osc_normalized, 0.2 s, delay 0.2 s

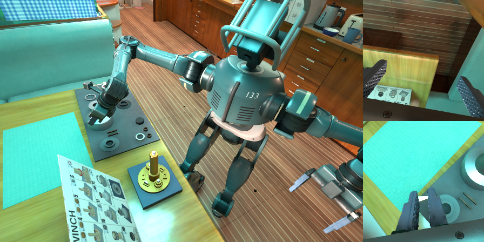R 470 -421 202, 32 -49 -81, -84 -54 0, 15. L 317 358 253, 29 -17 -94, 50 86 -1, 110. Base. Camera 751 174 772, -62 -39 -68, -60 80 9

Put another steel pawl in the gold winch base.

[-0.138, 0.335, 0.010, 0.001, 0.004, 0.037, 1.00, 0.000, 0.000, 0.000, 0.000, 0.000, 0.000, -1.00, 0.000, 0.000, 0.000]
